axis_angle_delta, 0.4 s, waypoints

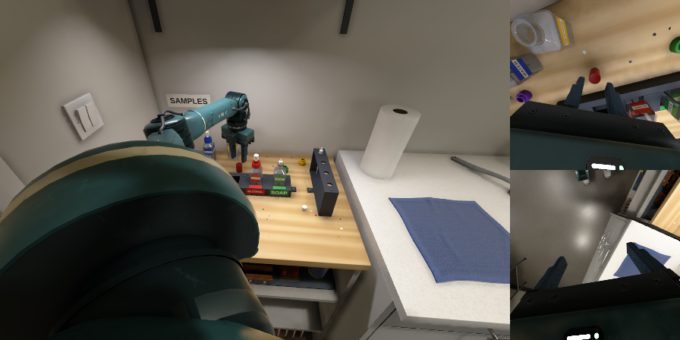R 401 -111 1240, 0 0 -100, 0 100 0, 110. L 364 700 947, -1 0 -100, 44 -90 0, 38. Base. Head 60 38. Camera 73 75 1418, 40 68 -61, 87 -50 0

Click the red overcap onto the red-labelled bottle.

right position: 0.0 0.0 0.0
left position: 0.0 0.1 -4.6
base: 0.0 0.0 0.0
